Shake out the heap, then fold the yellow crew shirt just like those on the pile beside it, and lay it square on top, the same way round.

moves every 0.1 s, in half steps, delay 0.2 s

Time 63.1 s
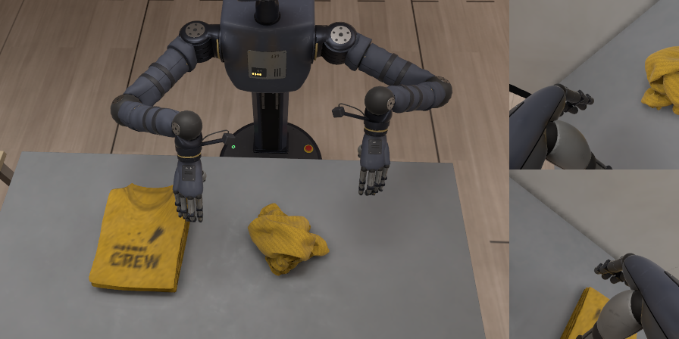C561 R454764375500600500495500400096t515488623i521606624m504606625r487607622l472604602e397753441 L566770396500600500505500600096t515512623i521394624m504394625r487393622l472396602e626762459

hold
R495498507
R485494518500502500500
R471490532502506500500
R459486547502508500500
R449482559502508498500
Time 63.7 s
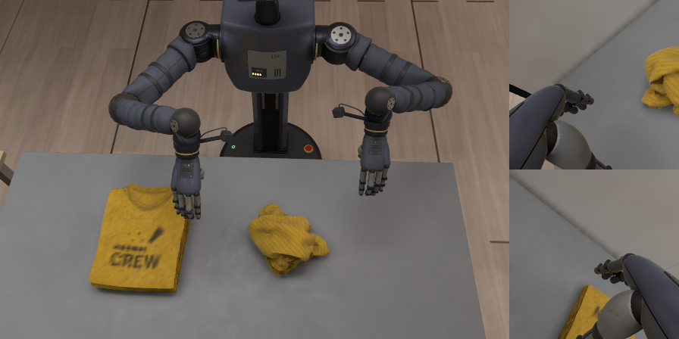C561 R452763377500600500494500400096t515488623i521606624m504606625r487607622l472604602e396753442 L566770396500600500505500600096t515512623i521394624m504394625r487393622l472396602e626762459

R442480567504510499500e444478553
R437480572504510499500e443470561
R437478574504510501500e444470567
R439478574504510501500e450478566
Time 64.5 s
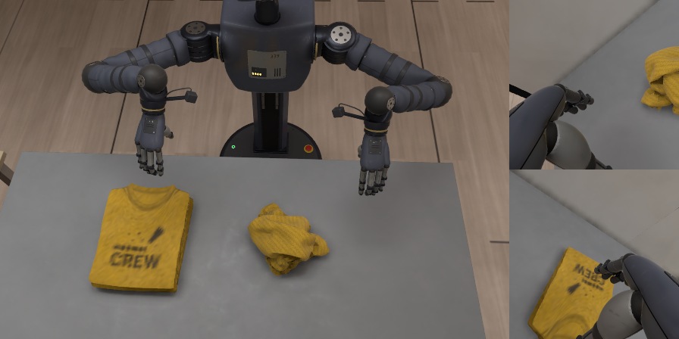C561 R427755407501600504479504402096t515488623i521606624m504606625r487607622l472604602e374746467 L566770396500600500505500600096t515512623i521394624m504394625r487393622l472396602e626762459

R437478572506512501500e472500569
R442480569506510501500
R449482559504508501500
R459486547502506500500
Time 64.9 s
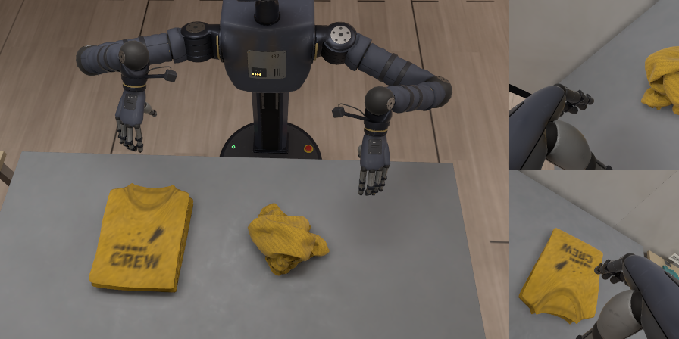C561 R413750424502600507471507405096t515488623i521606624m504606625r487607622l472604602e367745483 L566770396500600500505500600096t515512623i521394624m504394625r487393622l472396602e626762459

R471490534502504500500
R483494520502504500500
hold
hold
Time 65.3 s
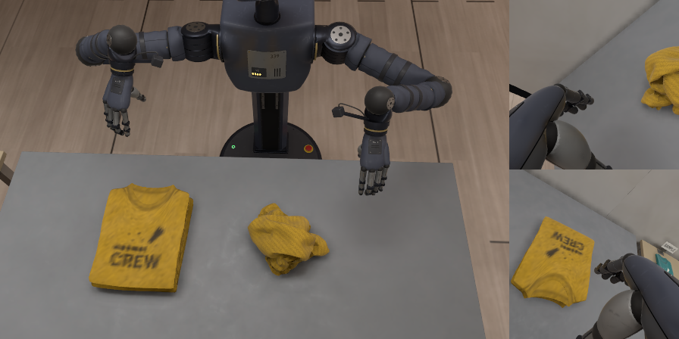C561 R405747433503600508467508406096t515488623i521606624m504606625r487607622l472604602e364746494 L566770396500600500505500600096t515512623i521394624m504394625r487393622l472396602e626762459

hold
hold
L486502502t500495501i500504501m500505500r500505500l500503502
L467504503498500500500t500489501i500512501m500512500r500512500l500509505
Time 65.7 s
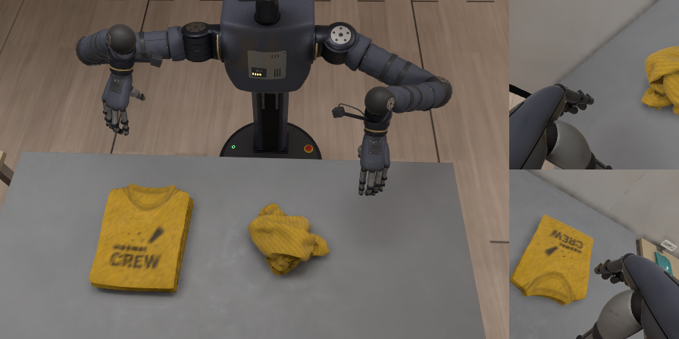C561 R405747434503600508466509406096t515488623i521606624m504606625r487607622l472604602e364746494 L566770396500600500505500600096t515512623i521394624m504394625r487393622l472396602e626762459

L447510503496500499500t500489501i500512501m500512500r500512500
L433516503496500499500t500487500i500512500m500512500r500512500l501509504
L419522503494500501500t500488500i500511500m500512500r500512500l501510503
L413526504494500501500t500492500i500505500m500507500r500507500
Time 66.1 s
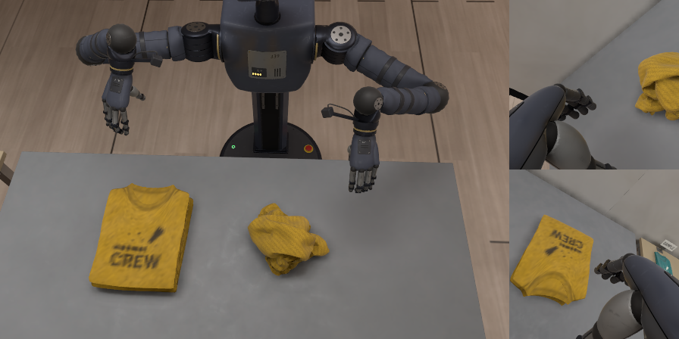C561 R405747434503600508466509406096t515488623i521606624m504606625r487607622l472604602e364746494 L558772396500600498505502600080t515501624i521406626m504405625r488405622l472404607e623763455

L412534506494500499500t500491500i500504500r500507500l500507501
L414536506494500499500t500497500i500502500m500503500r500503500l500504500
L419540505494500501500t500493500i500504500r500504500
L423542505492500501500t501482498i500510499m500507499r500502500e447520464
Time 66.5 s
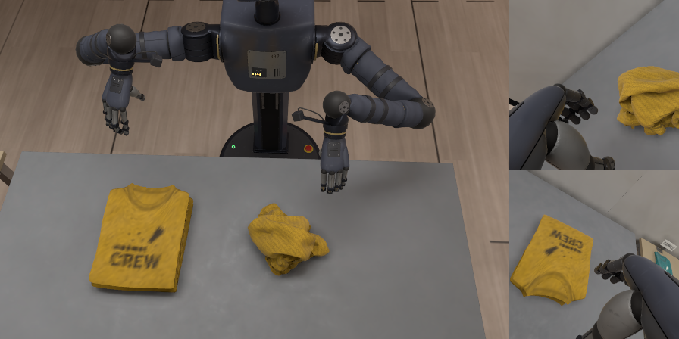C561 R405747434503600508466509406096t515488623i521606624m504606625r487607622l472604602e364746494 L538778397500600493505507600060t515490624i521414626m504414625r488415622l473414609e612766444

L424546505494500501500t500498500i500501500m500501500e446520468
L427550504494500501500t500505500i500499500m500501500
L431558504494500501500i500497500
L435564505494500501500
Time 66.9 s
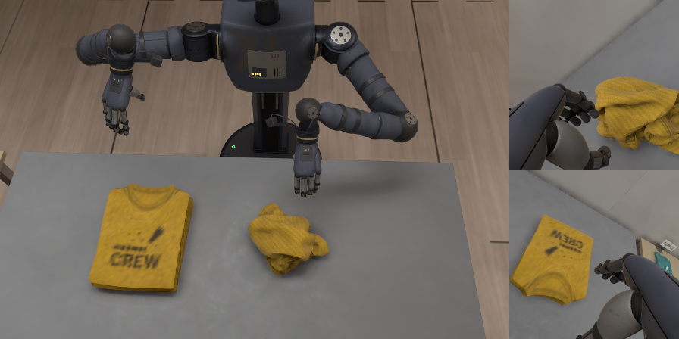C561 R405747434503600508466509406096t515488623i521606624m504606625r487607622l472604602e364746494 L521788398500599489504511599046t516480624i521420625m504418625r488418622l473416609e600771435

L443564504494500499500
L453556503496500499500
L465544501496500501500
L478532501
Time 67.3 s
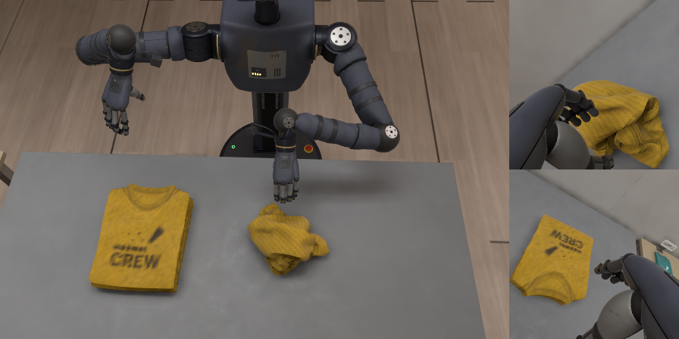C561 R404747433503600508466509406096t515488623i521606624m504606625r487607622l472604602e364746494 L507802399500599484505516599055t515488624i521418625m504418625r488418622l473416609e588779431

L490516503
L498504502
hold
hold
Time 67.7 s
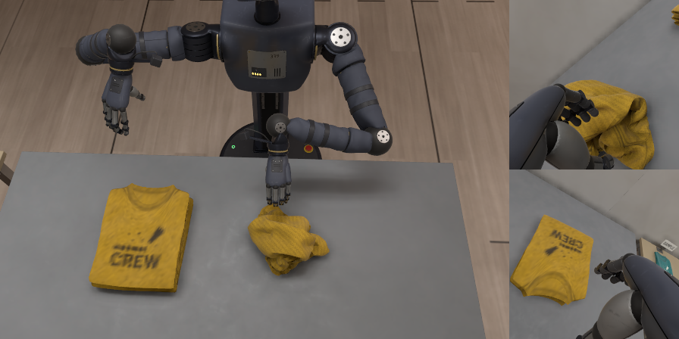C561 R404747433503600508466509406096t515488623i521606624m504606625r487607622l472604602e364746494 L503808399499598483504517598055t515488624i521418625m504418625r488418622l473416609e583783431

hold
L498512500e498500500
L494526499e498506502
L490544499e495518505
L486558498e495526509
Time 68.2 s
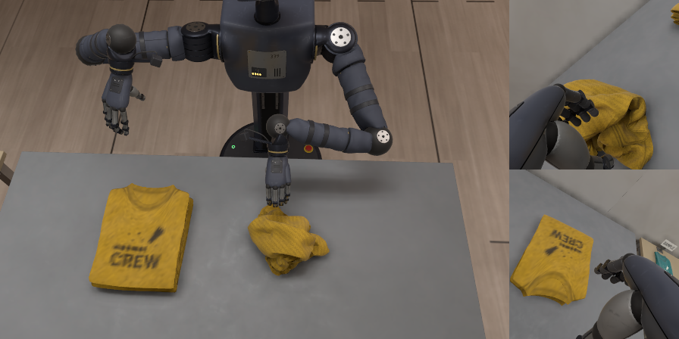C561 R404747434503600508466509406096t515488623i521606624m504606625r487607622l472604602e364746494 L503809399499598483504517598055t515488624i521418625m504418625r488418622l473416609e584783431

L488562496e494528511
L492562497e498528512
L495564493e498526512
L495560489
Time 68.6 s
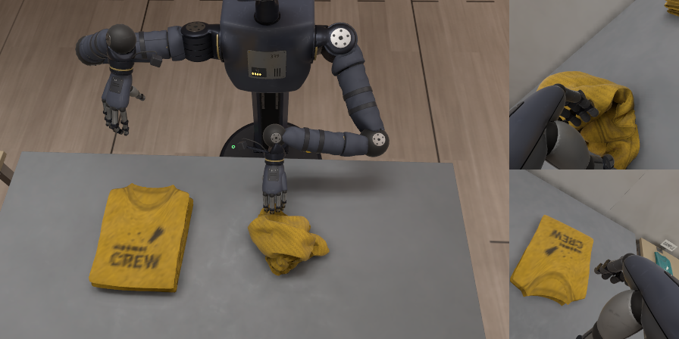C561 R404747433503600508466509406096t515488623i521606624m504606625r487607622l472604602e364746494 L500822398499599483504517598055t515488624i521418625m504418625r488418622l473416609e582788433

L497548492
L499532496
L498516498
hold
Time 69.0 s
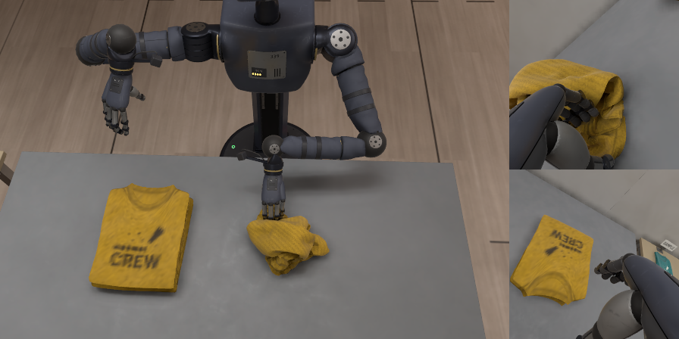C561 R405747433503600508466509406096t515488623i521606624m504606625r487607622l472604602e364746494 L499834396499599483504517598055t515488624i521418625m504418625r488418622l473416609e582794435

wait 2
Lt500494500i500505500m500505500r500505500l500506500
hold
Li500505500m500505500r500505500l500505500
Lt500496500i500505500m500505500r500505500l500505500
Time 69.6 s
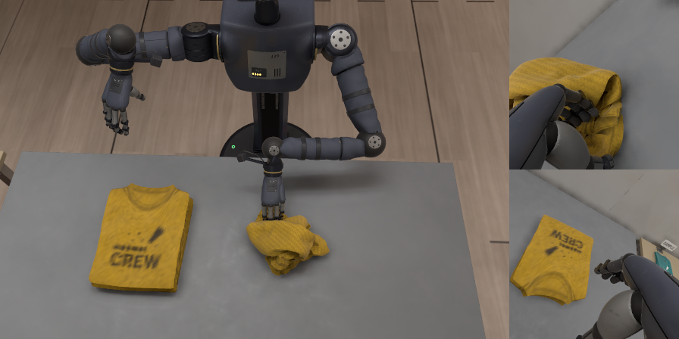C561 R405747434503600508466509406096t515488623i521606624m504606625r487607622l472604602e364746494 L499835396499598483504517598053t515488624i521419625m504419625r488418622l473417609e582795436

Lt500496500m500505500r500505500l500505500
Li500504500m500505500r500505500l500505500
Lt500496500i500504500m500505500r500505500l500505500
Lt500496500i500504500m500505500r500505500l500505500
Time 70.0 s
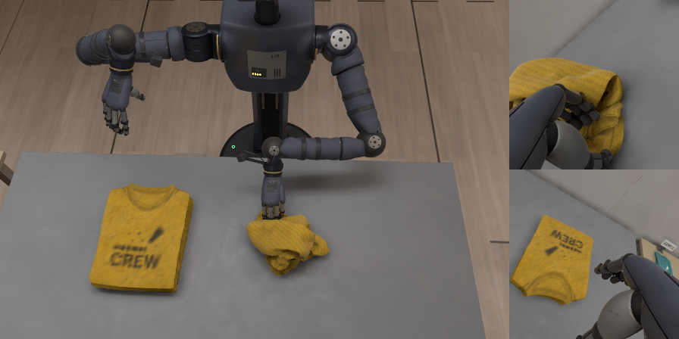C561 R404747434503600508466509406096t515488623i521606624m504606625r487607622l472604602e364746494 L499835396499598483504517598040t515481624i521426625m504426625r488425622l473425609e582795436

Lt500496500i500504500m500505500r500505500l500505500
Lt499496500i500504500m500505500r500505500l500505500
Lt499496500i500504500m500505500r500505500l500505500
Lt500496500i500504500m500505500r500505500l500505500
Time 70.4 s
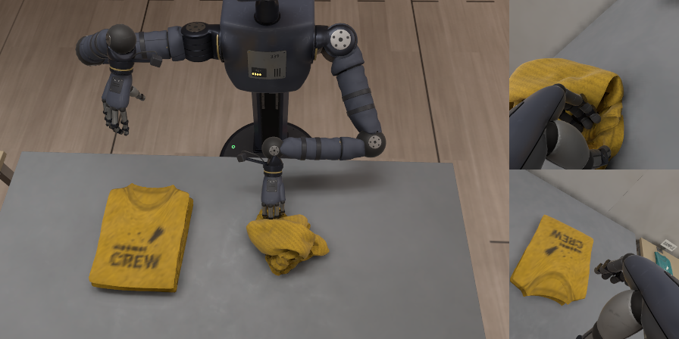C561 R404747434503600508466509406096t515488623i521606624m504606625r487607622l472604602e364746494 L499835396499598483504517598031t516477624i521431625m504432625r488431622l473431609e582795436

Lt500495500i500504500m500505500r500505500l500505500
Lt500495500i500504500m500505500r500505500l500505500
Lt500495500i500504500m500505500r500505500l500505500
Lt500495500i500504500m500506500r500506500l500505500
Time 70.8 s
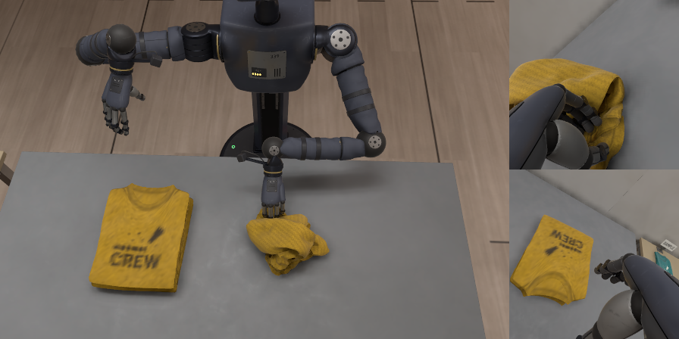C561 R404747434503600508466509406096t515488623i521606624m504606625r487607622l472604602e364746494 L499835396499598483504517598021t515472624i521435625m504437626r488437622l473437609e582795436

Lt500495500i500504500m500506500r500506500l500505500
Lt500495500i500505500m500506500r500506500l500505500
Lt500495500i500505500m500506499r500506500l500505500
Lt500495500i500505500m500506499r500506500l500505500
